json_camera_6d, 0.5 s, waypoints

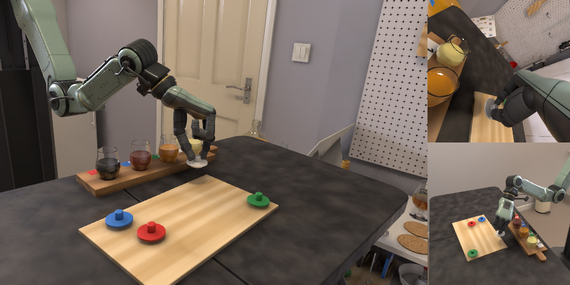R -39 25 764, 10 100 0, 95 -9 30, 2, tips 20 40 148, 21 70 150, 8 53 79, -13 50 70. Camera 1293, 7 -94 -32
{"arm": {"position": [-0.039, 0.025, 0.764], "rotation": [-0.299, 0.032, 0.954, 0.950, -0.090, 0.300], "gripper": 0.002, "thumb": [0.020, 0.040, 0.148], "index": [0.021, 0.070, 0.150], "middle": [0.008, 0.053, 0.079], "ring": [-0.013, 0.050, 0.070]}}

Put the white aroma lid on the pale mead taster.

{"arm": {"position": [-0.051, -0.054, 0.852], "rotation": [-0.450, 0.033, 0.892, 0.882, -0.139, 0.450], "gripper": 0.000, "thumb": [0.020, 0.047, 0.146], "index": [0.022, 0.064, 0.148], "middle": [0.008, 0.054, 0.078], "ring": [-0.013, 0.051, 0.069]}}
